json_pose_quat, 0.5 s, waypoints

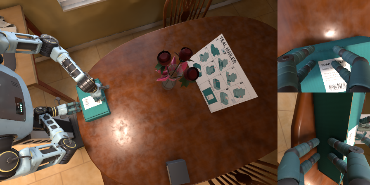R 214 2 789, 81 -1 -59, 59 -1 81, 16, tips 18 -16 131, 19 16 131, -19 16 131, -19 -16 131. L 385 19 843, 12 -2 -99, -23 -97 -1, 36, tips 19 26 131, 19 -26 131, -19 -26 131, -19 25 131. Base. Camera 505 -310 1825, 11 24 -96, 93 -37 1
{"right": {"position": [0.214, 0.002, 0.789], "rotation": [0.322, 0.637, 0.624, 0.318], "gripper": 0.016, "thumb": [0.018, -0.016, 0.131], "index": [0.019, 0.016, 0.131], "middle": [-0.019, 0.016, 0.131], "ring": [-0.019, -0.016, 0.131]}, "left": {"position": [0.385, 0.019, 0.843], "rotation": [0.001, 0.992, -0.115, 0.061], "gripper": 0.036, "thumb": [0.019, 0.026, 0.131], "index": [0.019, -0.026, 0.131], "middle": [-0.019, -0.026, 0.131], "ring": [-0.019, 0.025, 0.131]}, "base": [0.000, 0.000, 0.000]}

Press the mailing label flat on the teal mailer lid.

{"right": {"thumb": [0.018, -0.016, 0.132], "index": [0.019, 0.016, 0.132]}, "left": {"position": [0.337, 0.020, 0.833], "rotation": [-0.001, 0.991, -0.114, 0.062], "gripper": 0.037, "index": [0.019, -0.027, 0.131], "ring": [-0.019, 0.027, 0.132]}}
